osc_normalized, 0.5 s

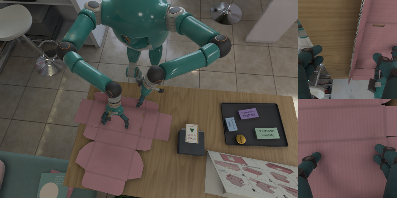R 672 -12 22, 47 -7 -88, -6 -100 5, 106, tips 0 -62 146, 12 61 147, -12 61 147. L 512 104 88, 4 -36 -93, 100 -4 6, 99, tips 0 60 146, 12 -57 147, -12 -56 146. Base. Camera 832 247 891, -35 -11 -93, -17 98 -5

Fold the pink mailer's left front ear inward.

[0.000, 0.000, 0.000, 0.000, 0.000, 0.000, -0.74, 0.000, 0.000, 0.000, 0.000, 0.000, 0.000, 0.000, -0.001, 0.006, -0.265, 0.237, -0.012, 0.073, 0.010, 0.002, -0.67, 0.000, 0.000, 0.000, 0.000, 0.000, 0.000, 0.000, 0.000, 0.000, 0.000, 0.000, 0.000]
